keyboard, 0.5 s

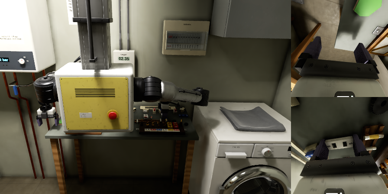R 155 677 1337, 0 100 0, 4 0 -100, 68. L -612 643 1120, 0 100 0, 100 0 6, 94. Base. Camera 698, 1 37 93, 100 -2 0

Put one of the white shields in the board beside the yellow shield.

R> a5 r44 s64 x4
